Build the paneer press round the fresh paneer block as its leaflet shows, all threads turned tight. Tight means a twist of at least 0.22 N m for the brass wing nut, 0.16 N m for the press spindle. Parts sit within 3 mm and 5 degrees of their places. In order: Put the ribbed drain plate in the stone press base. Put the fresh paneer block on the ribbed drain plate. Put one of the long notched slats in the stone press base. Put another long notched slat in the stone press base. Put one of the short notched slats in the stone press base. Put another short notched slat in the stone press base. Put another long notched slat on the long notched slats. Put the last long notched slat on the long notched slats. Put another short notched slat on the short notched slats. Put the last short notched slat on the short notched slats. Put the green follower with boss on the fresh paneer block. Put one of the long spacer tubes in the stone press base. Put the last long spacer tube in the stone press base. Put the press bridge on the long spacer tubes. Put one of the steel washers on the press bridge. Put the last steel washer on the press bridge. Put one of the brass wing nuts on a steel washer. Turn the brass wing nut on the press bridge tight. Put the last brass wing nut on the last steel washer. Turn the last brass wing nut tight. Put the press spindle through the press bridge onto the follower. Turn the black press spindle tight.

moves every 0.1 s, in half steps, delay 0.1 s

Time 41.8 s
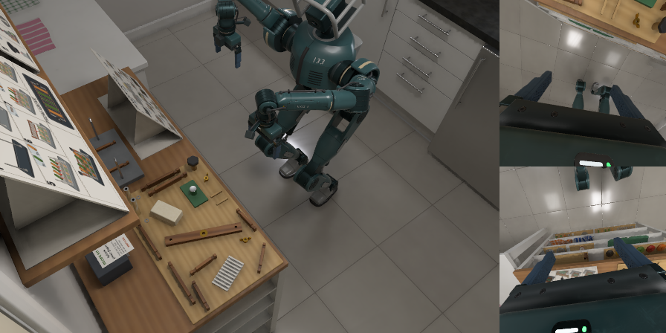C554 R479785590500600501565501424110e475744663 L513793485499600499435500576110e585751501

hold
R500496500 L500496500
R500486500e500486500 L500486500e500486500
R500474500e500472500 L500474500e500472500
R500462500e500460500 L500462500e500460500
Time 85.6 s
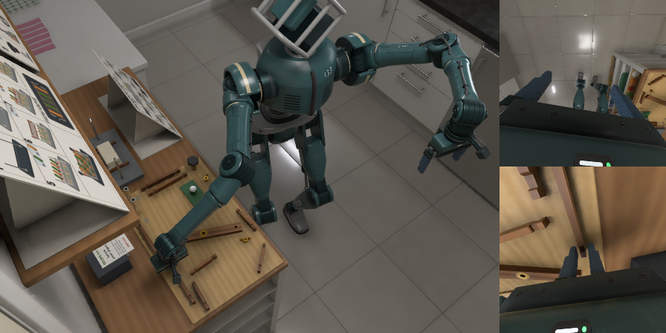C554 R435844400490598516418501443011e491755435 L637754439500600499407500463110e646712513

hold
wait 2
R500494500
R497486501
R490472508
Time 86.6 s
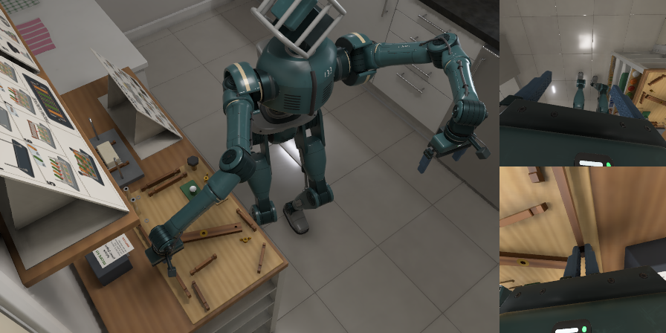C554 R429833405490598515418501443009e490745436 L637754439500600499407500463110e646712513

R423432566500500500500
R416446573
R413460578
R411476582
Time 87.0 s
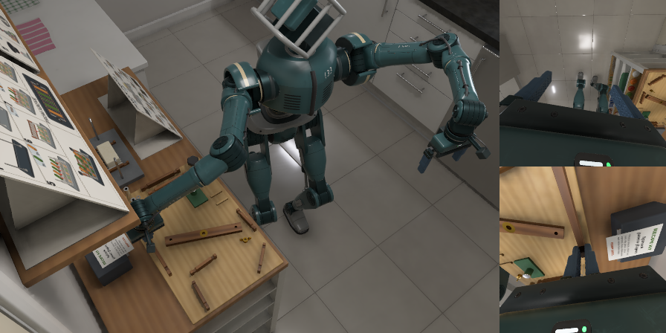C554 R413820418491598515418501443009e481736438 L637754439500600499407500463110e646712513

R411488586
R410494591
R414498593
R416500597
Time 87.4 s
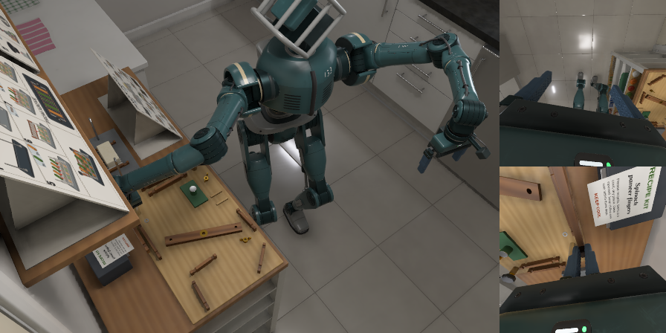C554 R394817437491598515418501443009e466734442 L637754439500600499407500463110e646712513

R420500599
R425500602
R428500604
R432500606
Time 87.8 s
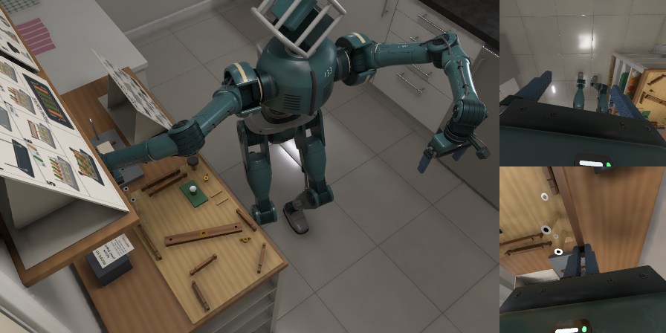C554 R378817457491599515418501443009e451733449 L637754439500600499407500463110e646712513

R433500607
R438500610
R442502612
R444506613
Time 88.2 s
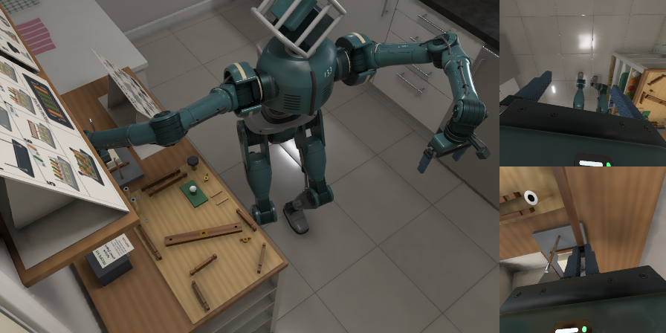C554 R365817480491599515418501443009e436735460 L637754439500600499407500463110e646712513

R445512614
R450522614
R453530612
R459534599
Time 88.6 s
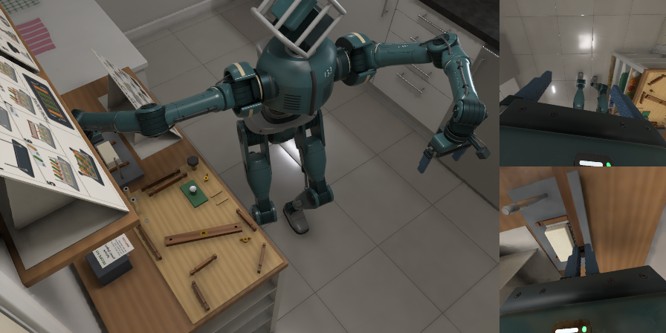C554 R354821504491599514418501443009e424743473 L637754439500600499407500463110e646712513

R466532584
R476524560
R484516537
R491506518
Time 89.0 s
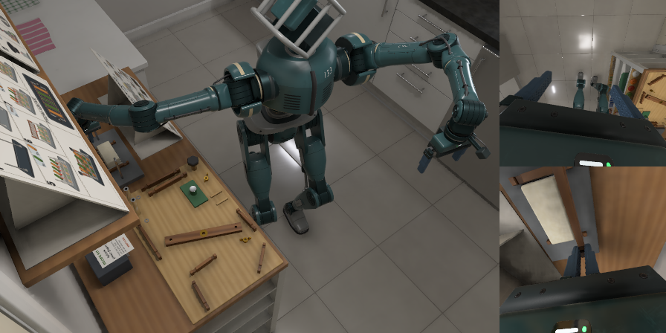C554 R347827519491599514418501443009e418752483 L637754439500600499407500463110e646712513

hold
hold
R501500498500502500500
hold
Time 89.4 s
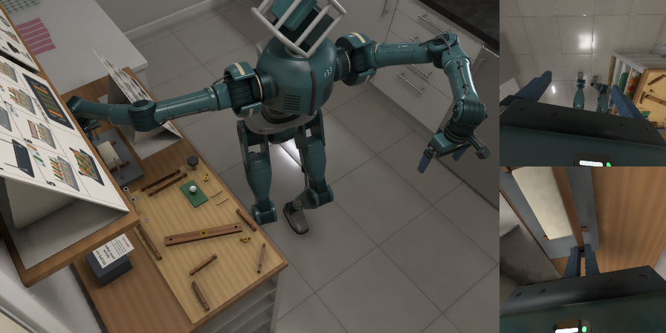C554 R346827521491599514418501443009e418752484 L637754439500600499407500463110e646712513

hold
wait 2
R501504498
R501514498
R501524498
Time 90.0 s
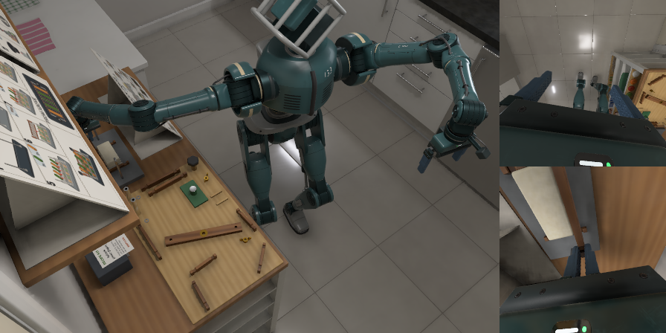C554 R347828520491599515417501444009e418752484 L637754439500600499407500463110e646712513

R502534501502500501500
R502542501
R500538500
R499528497
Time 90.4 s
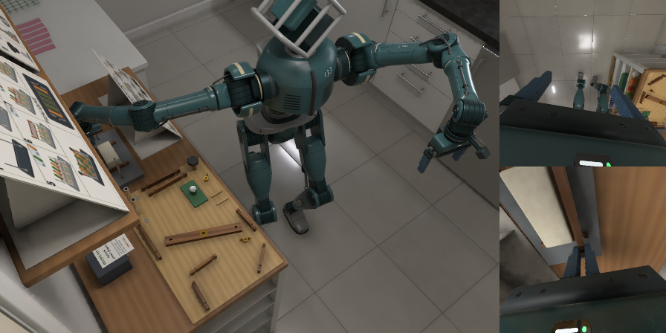C554 R347835521491598515417501444009e417754486 L637754439500600499407500463110e646712513

R500520500
R500516500
R500514500
R500510500
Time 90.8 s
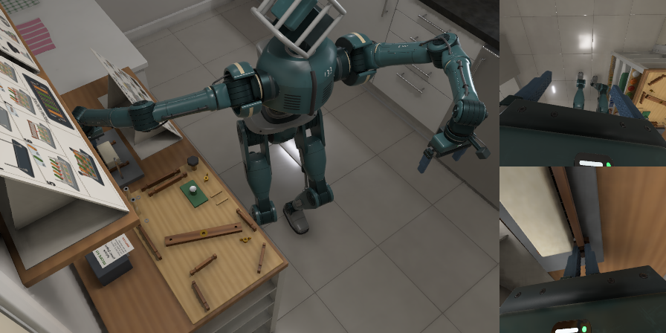C554 R347839520490598515417501444009e417756487 L637754439500600499407500463110e646712513

hold
hold
R500502500500500500510
R500502500500500500507
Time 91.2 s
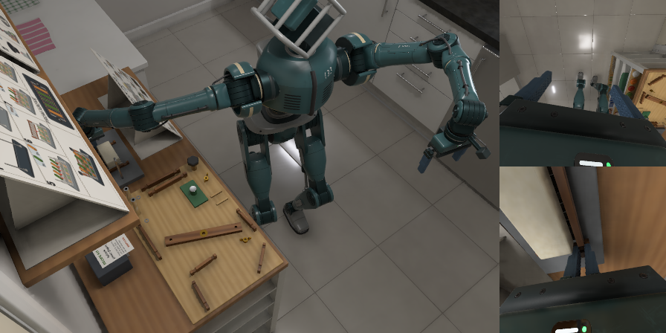C554 R347840520490598515417501444009e417756487 L637754439500600499407500463110e646712513

hold
hold
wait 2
R500492500
R500480500
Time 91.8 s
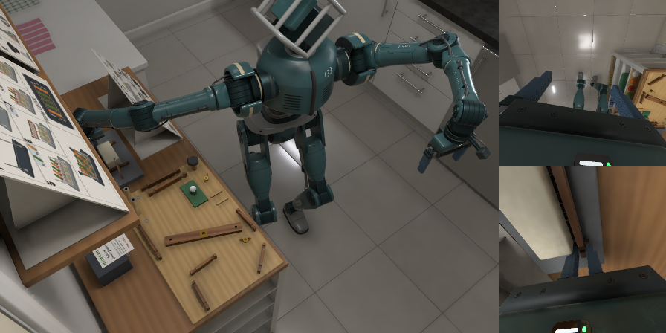C554 R347840520491598515417501444016e417756487 L637754439500600499407500463110e646712513

R500458500
R504444498
R513436489500508500500
R528438477498518499508
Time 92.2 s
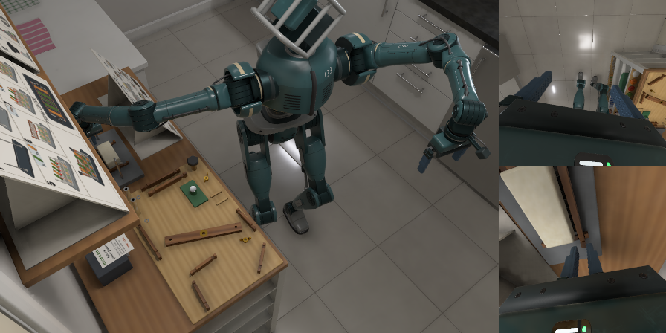C554 R348829520491598515416500445016e419751482 L637754439500600499407500463110e646712513

R550450460500530500500
R570464446500542500500e545448429
R590478435501554498500e555452424
R606486433501562498500
